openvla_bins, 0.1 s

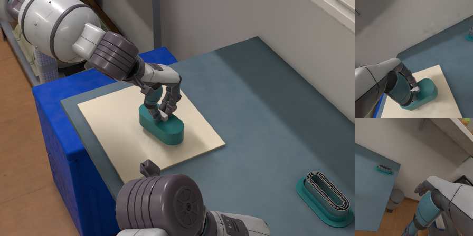R 88 243 866, 0 73 69, 98 -13 14, 119, tips 21 -14 152, 30 130 154, 6 130 155. L -37 -15 1381, 0 73 69, -70 49 -52, 9, tips 21 -42 153, 29 -71 154, 6 -73 154. Base. Camera 1025, 0 -73 -69

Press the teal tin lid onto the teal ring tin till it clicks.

128 128 128 128 128 128 255 128 128 128 128 128 128 128 128 128 139 127 118 128 130 130 0 128 128 128 128 128 128 128 128 128 128 128 128
